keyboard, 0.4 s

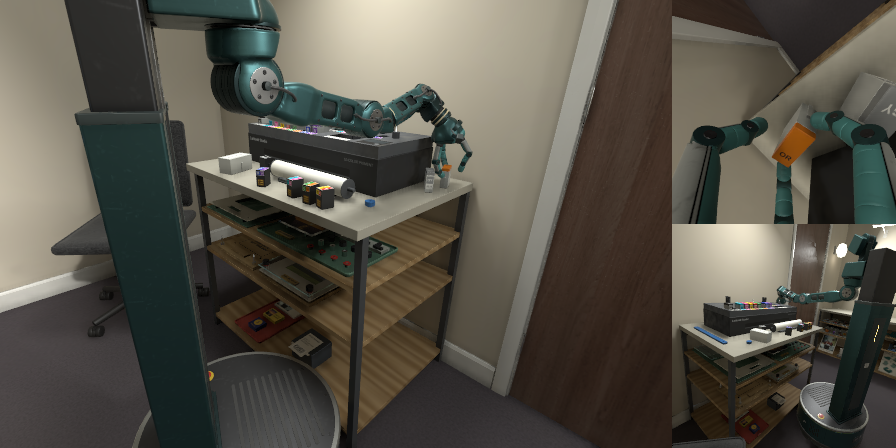R 373 266 1120, 25 96 9, -88 19 43, 59, tips 0 -30 153, 36 21 153, -37 21 153. Base. Camera 1107, 1 38 92, 100 -2 0

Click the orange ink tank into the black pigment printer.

> x6 thumb 0 6 0
